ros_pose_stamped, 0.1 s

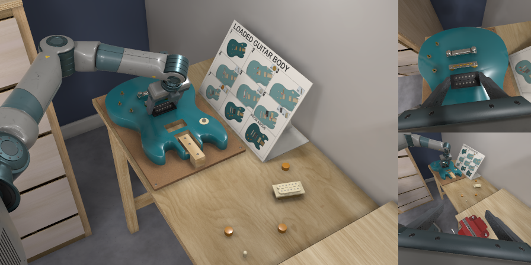R 551 -69 368, 14 73 -67, 98 -21 -3, 128. L 403 756 74, -22 41 -89, 88 47 0, 88. Base. Camera 491 -440 1101, 2 72 -70, 100 -4 -1
right_pose: {position: {x: 0.5511, y: -0.0688, z: 0.3684}, orientation: {x: -0.713, y: -0.571, z: -0.308, w: 0.265}}
right_gripper: {position: 0.1280}
left_pose: {position: {x: 0.4030, y: 0.7555, z: 0.0737}, orientation: {x: -0.499, y: -0.833, z: -0.123, w: 0.205}}
left_gripper: {position: 0.0881}
base: {forward: 0.0000, left: 0.0000, turn_left: 0.000}

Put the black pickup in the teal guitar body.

right_pose: {position: {x: 0.5513, y: -0.0687, z: 0.3683}, orientation: {x: -0.713, y: -0.571, z: -0.308, w: 0.266}}
left_pose: {position: {x: 0.4031, y: 0.7555, z: 0.0734}, orientation: {x: -0.499, y: -0.833, z: -0.123, w: 0.205}}
left_gripper: {position: 0.1031}
base: {forward: 0.0000, left: -0.0001, turn_left: 0.000}
